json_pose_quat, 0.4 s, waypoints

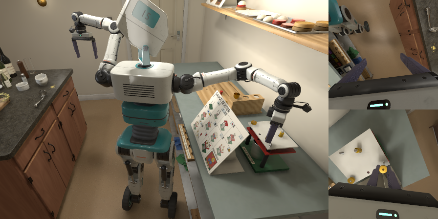R -160 -659 212, 0 0 -100, -92 38 0, 27. L 329 502 383, 0 0 -100, 0 100 0, 128. Base. Camera -906 -289 835, 81 15 -56, 18 -98 -1
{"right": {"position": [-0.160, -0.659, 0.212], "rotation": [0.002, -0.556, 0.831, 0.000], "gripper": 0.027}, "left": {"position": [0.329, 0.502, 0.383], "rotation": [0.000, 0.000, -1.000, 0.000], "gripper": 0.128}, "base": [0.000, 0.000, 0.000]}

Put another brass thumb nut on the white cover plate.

{"right": {"position": [-0.167, -0.675, 0.201], "gripper": 0.000}}
